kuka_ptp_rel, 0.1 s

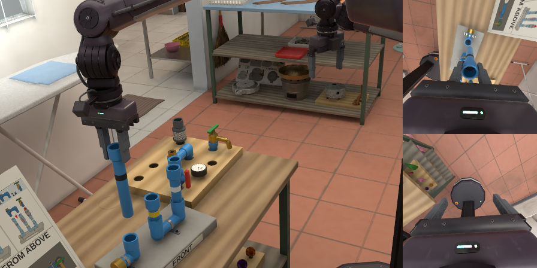R joints -5 2 -29 113 0 -108 29, 371 -57 1014, 0 0 -100, 0 -100 0, 110. L joints 65 108 -93 57 -70 21 -14, 124 773 1100, 0 0 -100, 83 57 0, 34. Torso joints 930. Base. Camera -760 1041 1588, 79 -42 -45, -51 -86 -8

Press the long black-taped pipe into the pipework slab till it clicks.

R: PTP_REL {A1 -0.05, A2 0.01, A3 0.03, A4 -0.18, A5 0.00, A6 0.22, A7 -0.03}
L: PTP_REL {A1 1.28, A2 -0.39, A3 -2.09, A4 -0.99, A5 0.73, A6 0.40, A7 -0.47}
L: GRIP(24.1)
SET_torso({t1 1.3})
